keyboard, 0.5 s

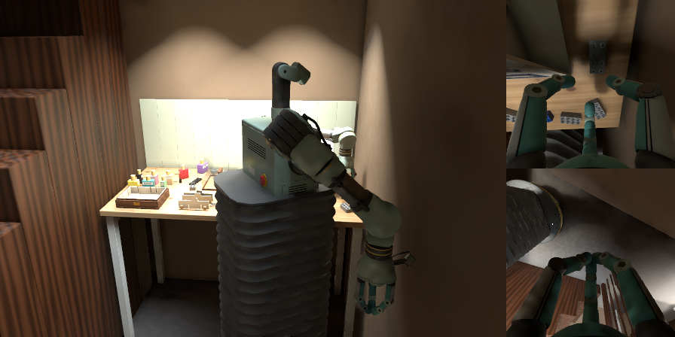R 281 641 771, 0 100 0, -23 0 -97, 0, tips 0 -6 146, 5 6 147, -8 5 147. L 430 727 1758, -1 100 0, 95 1 32, 52, tips 0 34 146, 29 -18 147, -28 -18 147. Base. Camera 810, 0 34 94, 100 1 0

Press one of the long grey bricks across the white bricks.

L> d10 f16 w12 e4 x2 thumb 0 -1 0 index -1 1 0 middle 0 1 0
